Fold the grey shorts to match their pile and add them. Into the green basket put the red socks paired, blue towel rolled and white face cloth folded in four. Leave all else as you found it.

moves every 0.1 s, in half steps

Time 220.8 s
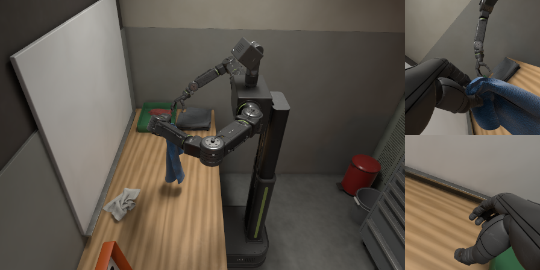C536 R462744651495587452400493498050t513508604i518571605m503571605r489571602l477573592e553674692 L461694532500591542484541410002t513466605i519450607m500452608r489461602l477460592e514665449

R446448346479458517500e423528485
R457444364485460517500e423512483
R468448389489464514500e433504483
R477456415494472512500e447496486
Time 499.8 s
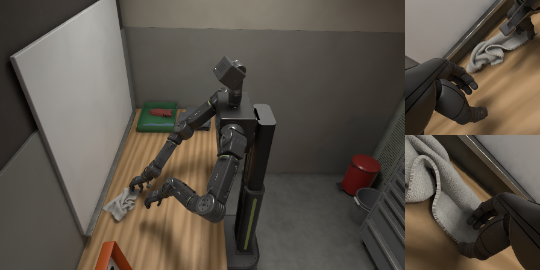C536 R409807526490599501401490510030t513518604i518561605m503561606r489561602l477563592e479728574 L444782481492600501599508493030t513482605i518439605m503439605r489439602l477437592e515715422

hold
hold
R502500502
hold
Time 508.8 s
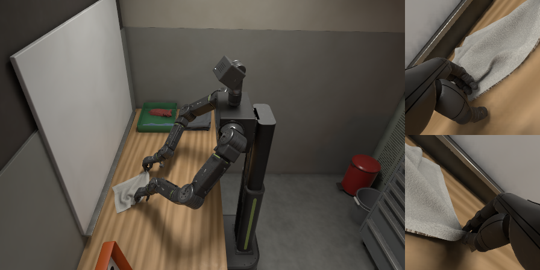C536 R417802566474597502404474507000t512530605i518543606m504541606r489539603l477540592e484728621 L422807511492600502596508473030t513482605i518439605m503439605r489439602l477437592e494734453

L502500500500502500500
L502498500
L502498500
hold
L498498502
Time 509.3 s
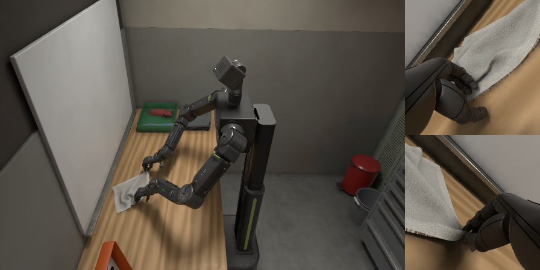C536 R417802566474597502404474507000t512530605i518543606m504541606r489539603l477540592e484728621 L422807511492600502596508472030t513482605i518439605m503439605r489439602l477437592e494734453

L492498502
L488500504500498502500
L484500503
L484500505
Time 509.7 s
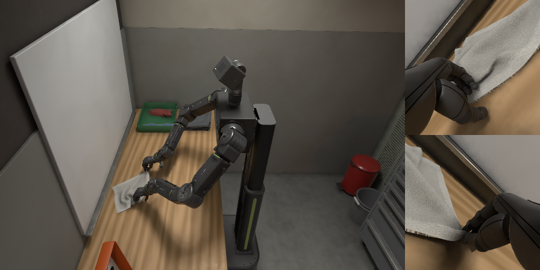C536 R417802566474597502404474507000t512530605i518543606m504541606r489539603l477540592e484728621 L420807511492600502596509473030t513482605i518439605m503439605r489439602l477437592e493734454

L484498505
L488498504
hold
hold
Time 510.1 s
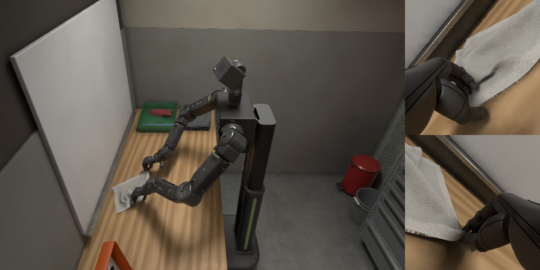C536 R417802566474597502404474507000t512530605i518543606m504541606r489539603l477540592e484728621 L417807512491600502596509473030t513482605i518439605m503439605r489439602l477437592e492734456

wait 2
L502500500
L502502500
L502504502
L502506502
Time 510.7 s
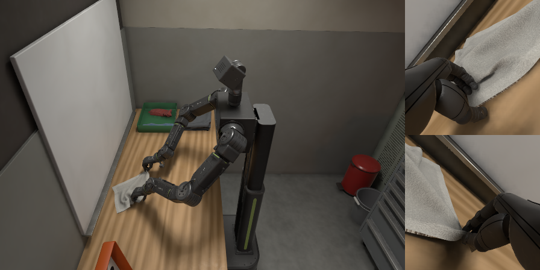C536 R417802566474597502404474507000t512530605i518543606m504541606r489539603l477540592e484728621 L417808512491600502596509473030t513482605i518439605m503439605r489439602l477437592e492734456

L502508500
L500508500
L500506500
hold
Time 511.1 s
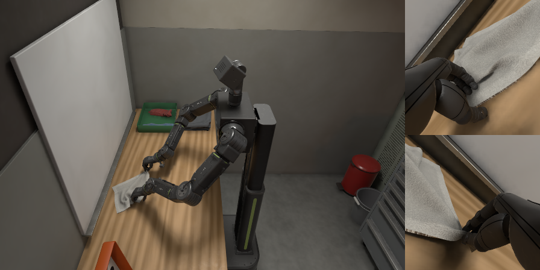C536 R417802566474597502404474507000t512530605i518543606m504541606r489539603l477540592e484728621 L417808512491600502596509473030t513482605i518439605m503439605r489439602l477437592e492734457

L502506498
hold
Li500500501
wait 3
Lt500495500i500506500m500505500r500504500l500505500
Li500507500r500505500
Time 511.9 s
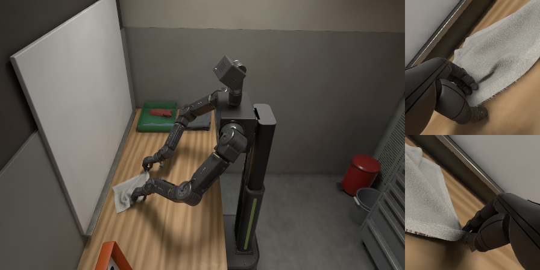C536 R417802566474597502404474507000t512530605i518543606m504541606r489539603l477540592e484728621 L417808512492600502596509473028t513482605i518442606m503441605r489441602l477440592e492734457

L502504500i500508500m500505500r500505500l500505500
Lt500494500i500508499m500505500r500505500l500505500
Lt500494500i500508499m500505500r500505500l500505500
Lt500494500i500508499m500505500r500505500l500505500
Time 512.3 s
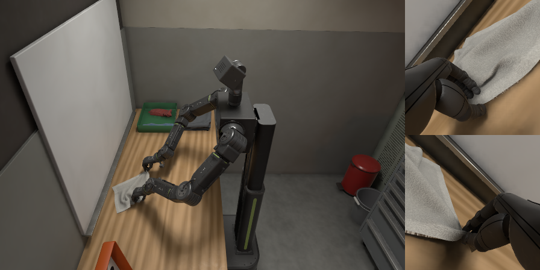C536 R417802566474597502404474507000t512530605i518543606m504541606r489539603l477540592e484728621 L417808512491600502596509473016t513477605i518450606m503448605r489447602l477446592e492734457

Lt500493500i500507500m500505500r500505500l500505500
Lt500493500i500507500m500505500r500505500l500505500
Lt500492499i500508499m500506500r500505500l500505500
L502506498t500494499i500504499m500506500r500505500l500505500
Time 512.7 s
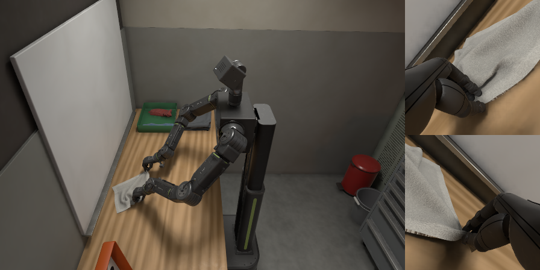C536 R417802566474597502404474507000t512530605i518543606m504541606r489539603l477540592e484728621 L417808512491600503596509473009t513474606i518453607m503453606r489453602l476452592e492734457

Lt499496499m500506500r500505500l501505500
Lm500506500r500505500l501505500
L504504498i500502499m500506499r500506500l500505500
Lt501483495i499511496m500504498l500504500
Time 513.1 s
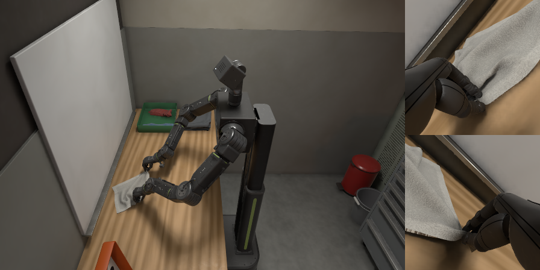C536 R417802566474597502404474507000t512530605i518543606m504541606r489539603l477540592e484728621 L416808512491600502596509473004t513474606i518456606m503459606r489460603l476459592e492734457

Lt503468486i498519491m501507495
L504506498t506457475i497524486m501510493
Lt506458475i497524487
hold
Li496526486
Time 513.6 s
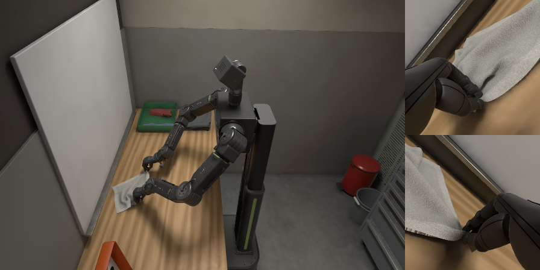C536 R417802566474597502404474507000t512530605i518543606m504541606r489539603l477540592e484728621 L416808512491600503596509473000t514470605i518456606m505459605r489462602l477460592e492734457

Lt505460475
L502504500m500511494
hold
hold
hold
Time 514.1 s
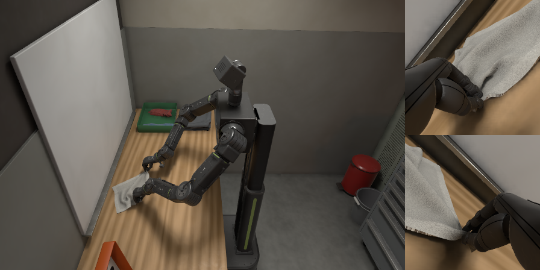C536 R417802566474597502404474507000t512530605i518543606m504541606r489539603l477540592e484728621 L416809512491600503596509473000t513466604i518458605m503461604r489462602l477460592e492734457

L502504500i496524486
Lt506463476
hold
L502504500
hold
L502506500
hold
L502504500
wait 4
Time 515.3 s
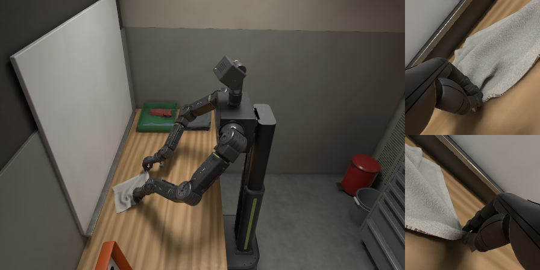C536 R417802566474597502404474507000t512530605i518543606m504541606r489539603l477540592e484728621 L416809512491600502596509473000t513465604i518458605m503461604r489462602l477460592e492734457

R502494498500498500500 L506494498502496502500
R504486494500494498500 L510482496502492506500
R506476490500490498500 L516466493502486510500
R508468488498486498500 L518450491502482512500t506469479m502511494
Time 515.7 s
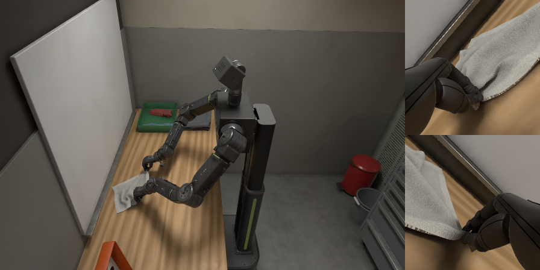C536 R418800565475597501403475503000t513530605i518543606m504541606r489539603l477540592e483727622 L417805511488599503597513478000t512459602i518462604m503459605r489462602l477460592e494735455

R510462488498486496500 L522440491502484512500
R512458492500488496500 L522436493502486508500m502512493
R514456497500490494500 L520438495502490504500
R514452499500492494500e491468522 L520440495502492502500
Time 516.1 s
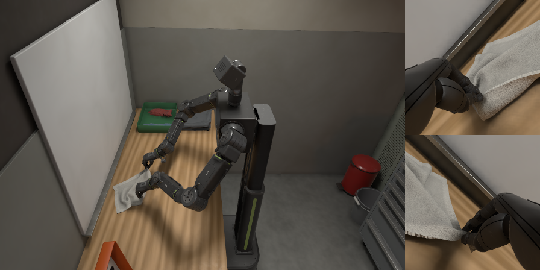C536 R420793564477597499403477497000t513530605i518543606m504541606r489539603l477540592e483723626 L421795510483599503597517486000t512458602i518462604m503458606r489462602l477460592e498735450

R516450499500494494500e491466524 L520440495500492500500m502513493
R518448499500494494500e491466522 L522440497500494500500
R522450499500494494500 L520442497500494500500
R520452499500494494500 L518446499500496500500e495482482
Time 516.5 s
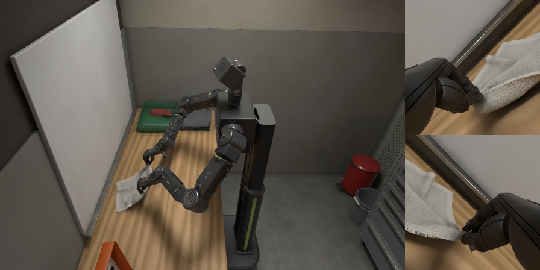C536 R423784563481598499402481493000t513530605i518543606m504541606r489539603l477540592e482718630 L424785510483598502598517490000t511459602i518463604m502459606r489462602l477460592e499733446

R518458501 L514456499500496500500e494484488
R514468501500498496500 L512468500e494488492
R510480500500498498500 L508480500500498500500
R506490500
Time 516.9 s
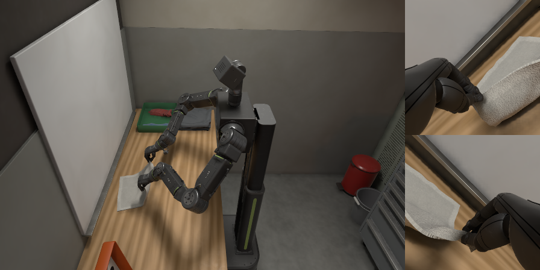C536 R425779563483598498402483492000t513530605i518543606m504541606r489538603l477540592e482714633 L426780509483598502598517491000t511459602i518463604m502459606r489462602l477460592e499731444

L502496500
hold
hold
hold
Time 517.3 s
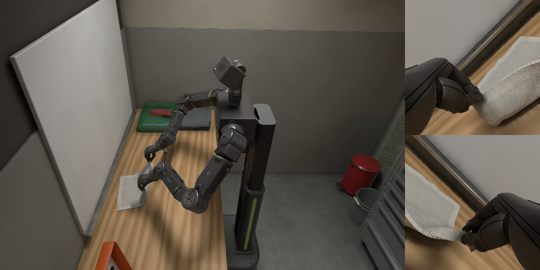C536 R425779563483598498402483491000t513530605i518543606m504541606r489538603l477540592e482714633 L425780509483598502598517491000t511459602i518463604m502459606r489462602l477460592e499731444

hold
R502500498
hold
hold
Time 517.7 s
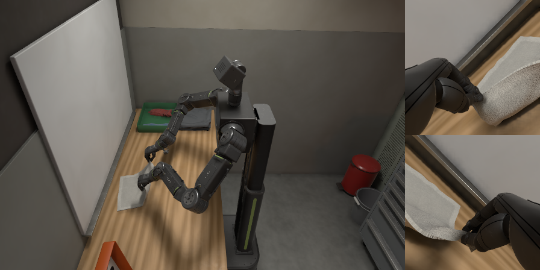C536 R425779563483599498402483491000t513530605i518543606m504541606r489538603l477540592e482714633 L425780509483598502598517491000t511459602i518463604m502459606r489462602l477460592e499731444

hold
R502498500
hold
R510502500 L512502498
R524510501500500504500 L524510499500498504500
R544522502500500506500 L544520498500498506500
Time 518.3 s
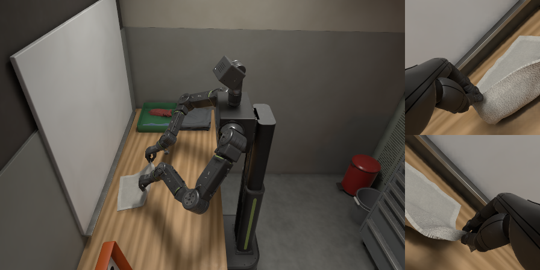C536 R426780563482598498402482491000t513530605i518543606m504541606r489538603l477540592e482715633 L427781509482598502598518492000t511459602i518463604m502459606r489462602l477460592e500731443

R562530502500500508500 L560528496500498508500
R572534503500500508500e528530511 L572532495500498508500
R576534503500500510500e530530509 L576532495500496510500
R576534501500500510500e530530507 L576534495500496510500
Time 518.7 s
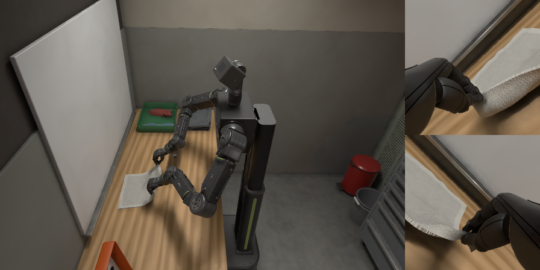C536 R438786564477597498403477491000t513530605i518543606m504541606r489538603l477540592e487720635 L439786508477597501597523493000t511459602i518463604m502459606r489462602l477460592e507735441

R576534501498500510500e532532507 L576532499502496510500
R578534503500500510500e534534505 L578532499502498510500
R578532503500502512500e536536505 L578530499502498510500
R580530503500502512500e546542504 L580530499500498512500
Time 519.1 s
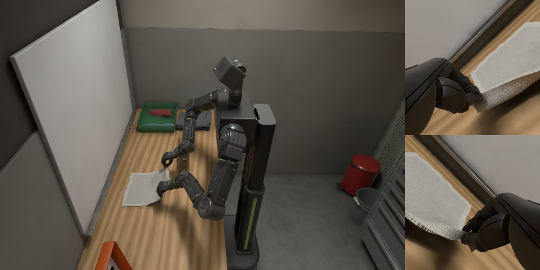C536 R450792564471596498405471492000t513530605i518543606m504541606r489538603l477540592e493726636 L451791508471596502595529495000t511458602i518463604m502459606r489462602l477460592e517738439

R580530501498502512500e562552504 L580532501500498512500
R580530501498502512500e576556507 L580530501500498512500
R580528501500502512500e586556505 L580528501502498512500
R582526501500500512500e590552504 L582526501502498512500
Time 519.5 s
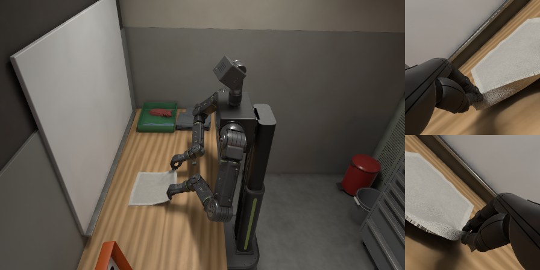C536 R463796564464593497407464494000t513530605i518543606m504541606r489538603l477540592e504734637 L464796508464593501593536496000t511458602i518463604m502459606r489462602l477460592e526740439

R582522501500500512500e592546504 L582524499502498512500
R582520501500500512500e592538504 L582520501500498510500
R580516501e592532502 L580516501500500508500
R582514501500500506500e592524502 L580514501e558504502
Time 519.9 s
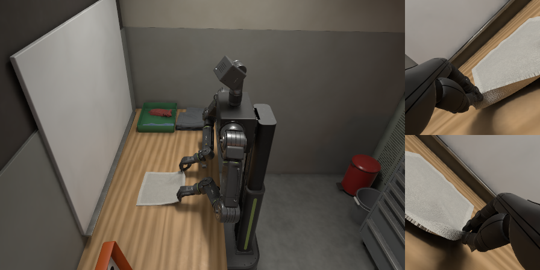C536 R477800564459591497409459494000t513530605i518543606m504541606r489538603l477540592e520741638 L478800509459591501591541497000t511458602i518463604m502458606r489462602l477460592e534742439

R582514501500500504500e594520500 L582514501500500504500e574504505
R580510501500500504500e588514499 L580510501e574504505
R574508501500500504500e580510499 L576508501500500504500e568500505
R562506502e564506499 L562506500e554498504
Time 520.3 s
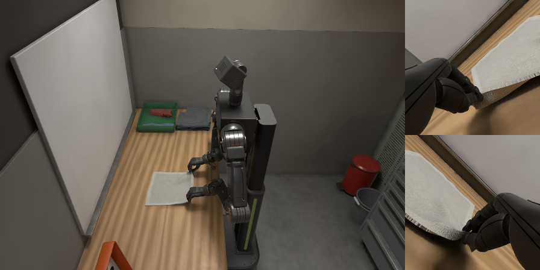C536 R490801565457590497410457494000t513530605i518543606m504541606r489538603l477540592e535744638 L491802509457590501590543497000t511458602i518463604m502458606r489462602l477460592e545742439

R548504502e550502498 L548504502e546498504
R530502501500500502500 L530502501e530498503
hold
hold
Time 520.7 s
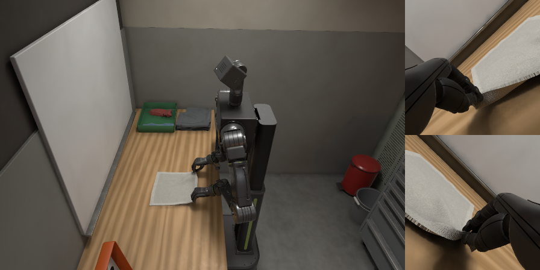C536 R495802565456590497410456494000t513530605i518543606m504541606r489538603l477540592e541744638 L496802509456590501590544497000t511458602i518463604m502458606r489462602l477460592e551742440

R502502500
hold
hold
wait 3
R498500500 L500502498
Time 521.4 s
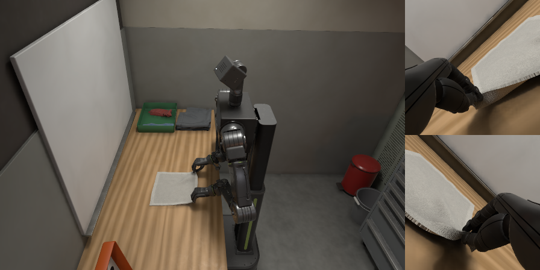C536 R495802565456590497410456494000t513530605i518543606m504541606r489538603l477540592e541744638 L496802509456590501590544497000t511458602i518463604m502458606r489462602l477460592e551742440

hold
hold
L500500500
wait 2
R496490502500500494500 L494488500500502496500
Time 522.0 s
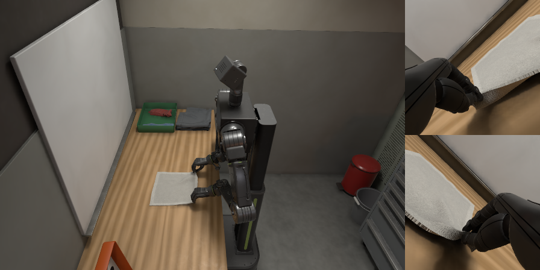C536 R495802565456590497410456494000t513530605i518543606m504541606r489538603l477540592e541745638 L496802509456590501590544497000t511458602i518463604m502458606r489462602l477460592e551742440

R492476504500498488500e503488516 L486476497500504490500
R482462505501494482500e505480524 L474460497499506482500
R474454507501492476500e505478526 L464454497499508476500
R464452505501492474500e499482520 L456450498499508474500
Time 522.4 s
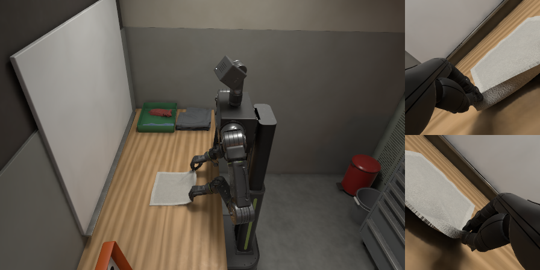C536 R492797565465594497407465491000t513530605i518543606m504541606r489538603l477540592e541742641 L492797508464593502593536494000t511458602i518463604m502459606r489462602l477460592e548740436

R458452504503494474500 L450452498499506474500
R450456502503498476500 L444456498497502476500
R446460502503500476500 L440460498497500476500
R442468500503500476500 L438466498497500476500
